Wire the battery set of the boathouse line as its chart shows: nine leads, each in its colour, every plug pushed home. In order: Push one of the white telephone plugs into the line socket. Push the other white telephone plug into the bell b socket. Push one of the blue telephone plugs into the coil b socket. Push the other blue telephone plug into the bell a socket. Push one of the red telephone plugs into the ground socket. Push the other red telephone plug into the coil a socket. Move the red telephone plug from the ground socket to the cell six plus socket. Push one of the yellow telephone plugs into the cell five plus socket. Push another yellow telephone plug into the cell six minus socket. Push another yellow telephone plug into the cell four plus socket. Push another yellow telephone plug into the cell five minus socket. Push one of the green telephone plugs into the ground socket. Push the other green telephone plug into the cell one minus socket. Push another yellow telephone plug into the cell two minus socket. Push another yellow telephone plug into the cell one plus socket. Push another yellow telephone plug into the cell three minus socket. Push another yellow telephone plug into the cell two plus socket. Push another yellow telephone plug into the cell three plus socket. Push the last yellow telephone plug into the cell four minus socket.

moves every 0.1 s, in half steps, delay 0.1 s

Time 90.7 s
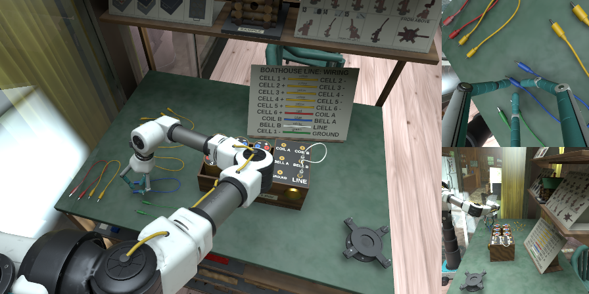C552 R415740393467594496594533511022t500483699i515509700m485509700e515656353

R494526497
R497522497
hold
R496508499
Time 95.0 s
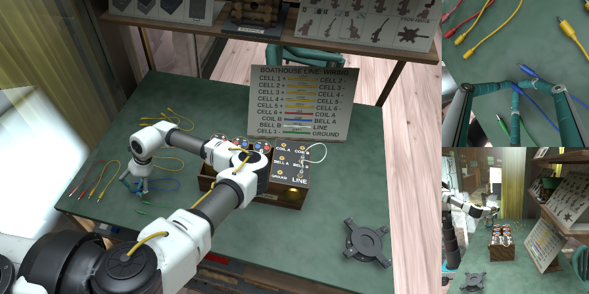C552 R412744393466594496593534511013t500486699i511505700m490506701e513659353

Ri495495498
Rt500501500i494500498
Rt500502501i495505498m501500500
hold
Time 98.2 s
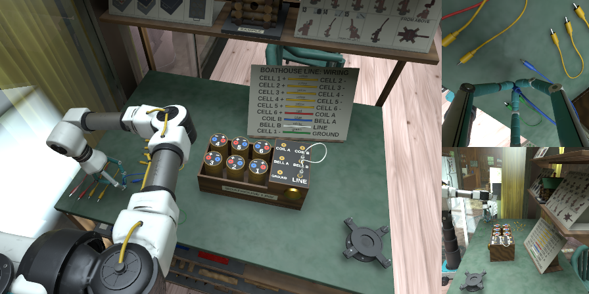C552 R403731391530595504594469511008t500489698i510501700m491505700e466640375

hold
R504528498502500489500
R511552499503500476500
R514556499504500466500
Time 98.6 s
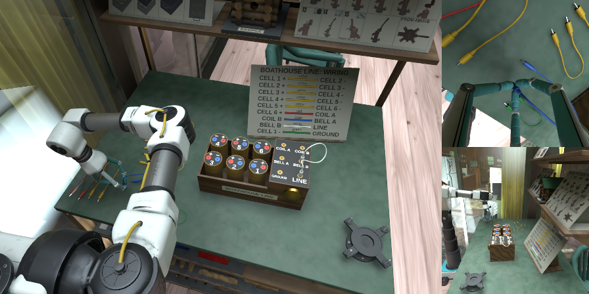C552 R404733391533594504594467511008t500489698i510501700m491505700e465640375

R513534501504500466500
R510516501504500474500
R504510498
R494510497
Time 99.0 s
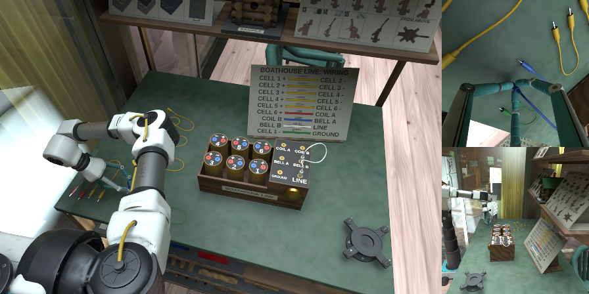C552 R407739392549587505586451510008t500489698i510501700m491505700e454643375

R484508496
R479506497m512496496
R477506495
R480504495m511495496
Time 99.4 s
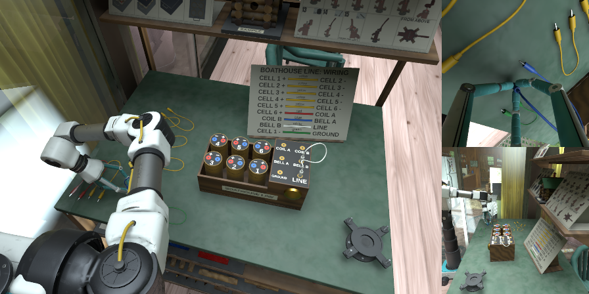C552 R405740392550586506586449510008t500489698i510501700m492506700e451644375

Rm511494496
R493492496
R494482497500500503500i489499496m510493496
R499464499499500513500
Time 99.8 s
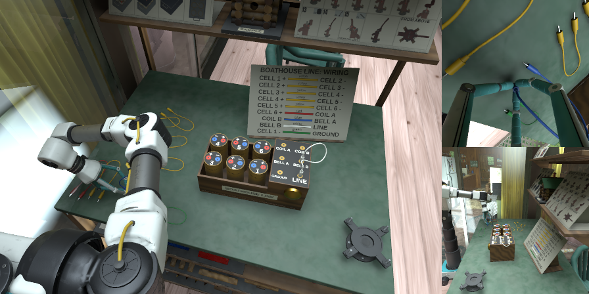C552 R403740391550586506586450510008t500489698i510500700m492506700e449645374

R506454500498500523500m511494496
R513452501496500531500i489500497
R514458499496500534500
R510472498497500524500
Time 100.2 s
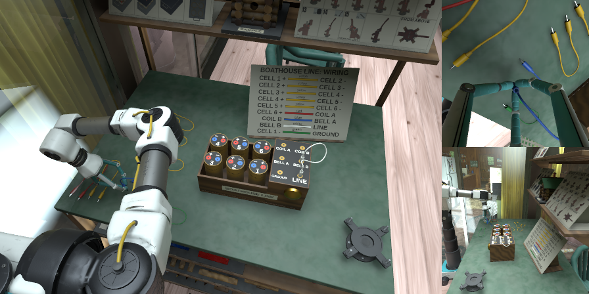C552 R403734392539592505591461511008t500489698i509500699m491506700e457641375

hold
R499494499499500504500
hold
hold
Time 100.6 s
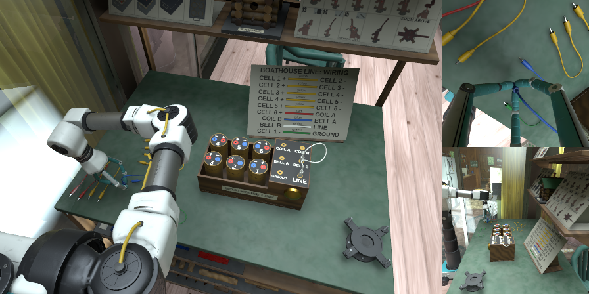C552 R404731391531595504594469512008t500489698i509501699m491506700e466639375

hold
Ri490500497
R499492499
R499480501500500503500
R499460504500502506500
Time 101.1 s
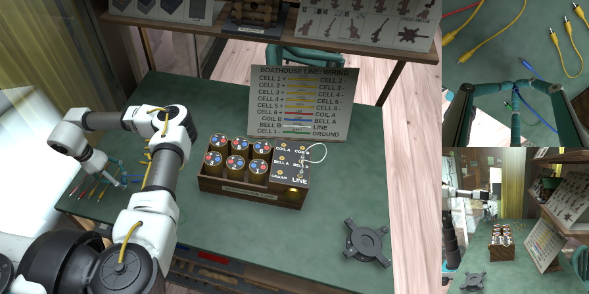C552 R404731391530595504594469512008t500489698i509501699m491506700e467639375

R499440507500502508500
R499418510499502510500
R499400516499502513500
R499378518499504516500
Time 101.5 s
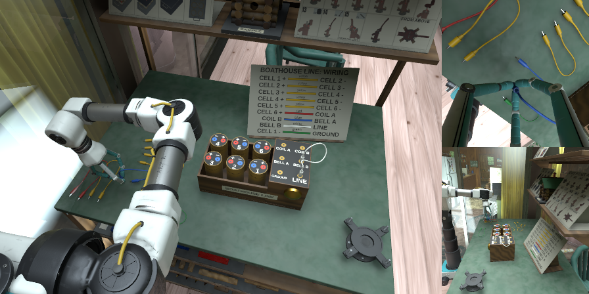C552 R404721393526597503596474511008t500489698i509501699m491506700e470635375

R504358520499504518500
R511338521502506521500
R519322520505506521500
R532312516511506521500
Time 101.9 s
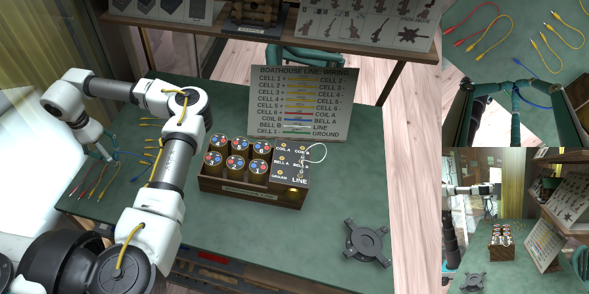C552 R404697397515599503599485508008t500489698i509501699m491506700e478624374

R544310511515504519500
R557312506522504517500
R569318501526504516500
R583324498532506513500
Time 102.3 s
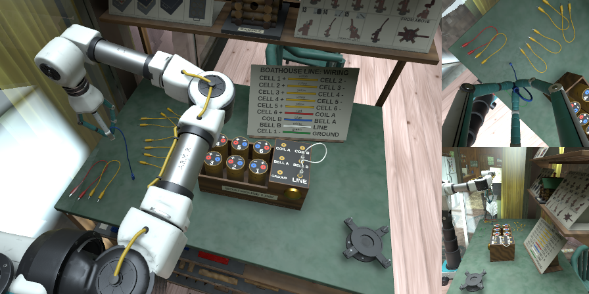C552 R411666400504599513600496504008t500489698i509501699m491506700e492610369

R596330493536506511500
R613342489540506507500
R628356484540506504500m512495495e619436387
R641376482537506501500e620452377
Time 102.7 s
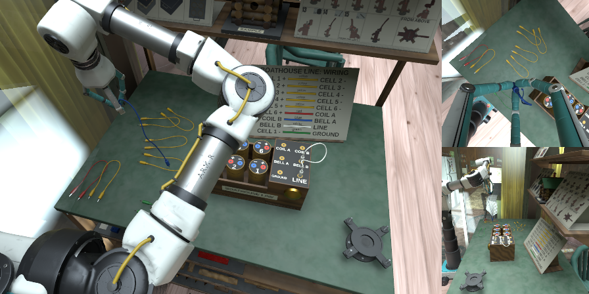C552 R428638400498594533600502501008t500489698i509501699m491506700e509598357

R651390480532508497500e616470373
R658408481525508496500e604496381
R665424485520508493500m512494495e595514384
R672440486514508491500e587526387
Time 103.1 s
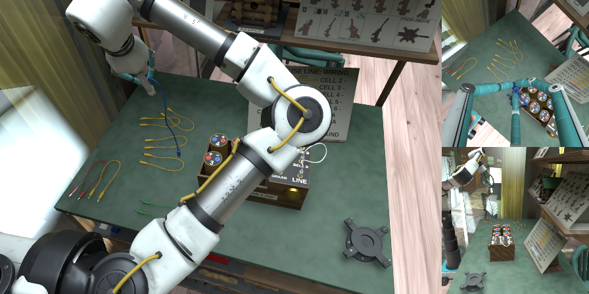C552 R454619399500586550600502497008t500489698i509501699m491506700e528591337

R681454486508510488500e578534390
R686468486502512486500i491500497e567538396
R692484486496512483500e556540403
R695492488493512480500e548540409
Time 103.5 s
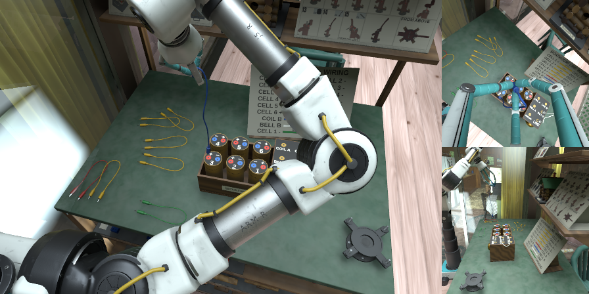C552 R485612397508584554600496492008t500489698i510501699m491505700e541596319

R696496487492512482500e540538415
R696496487492514482500e533534422
R698498485492514482500
R699498487492514479500
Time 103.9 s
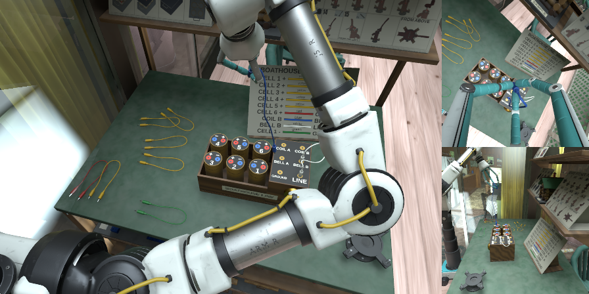C552 R520611395519585549598486486008t500489698i510501699m491505700e548602305

R699498487492512479500
R696502487493512480500
R692508488492512482500
R684520489492512485500
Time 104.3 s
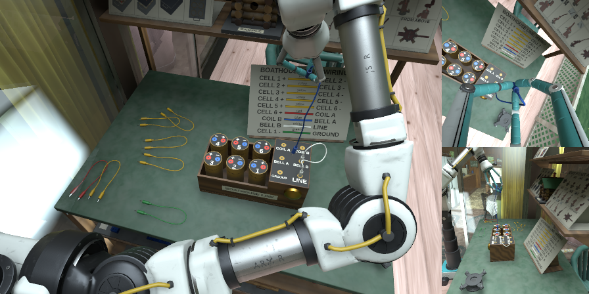C552 R554612393531585544595476480008t500489698i510501699m491505700e551606296

R668534491488510489500i491500498
R650554493488510495500e505514486
R630574494486508501500
R610594495483506506500
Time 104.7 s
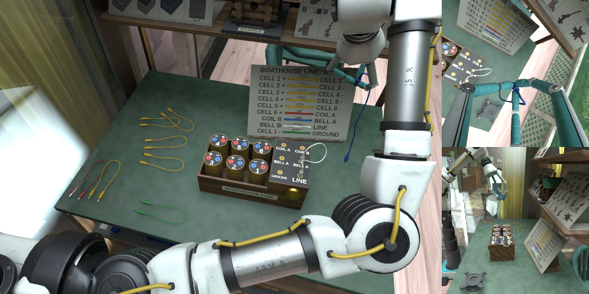C552 R583619391537586536593470477008t500489698i510501700m492505700e552609294

R593614496481504512500
R572628498480504517500
R551636500480502519500
R533634500478502521500
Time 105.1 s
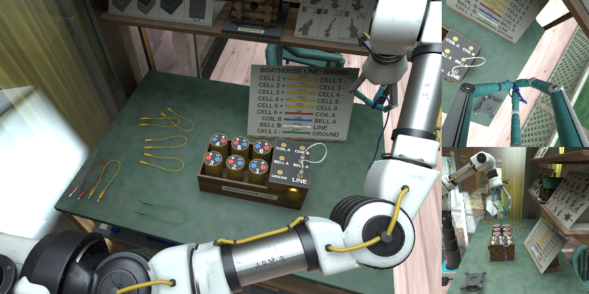C552 R599638390531592525594475477008t500489698i510501700m492505700e553611295

R517628502481500521500
R507616501484500521500
R501602501485500519500
R499580499488500516500
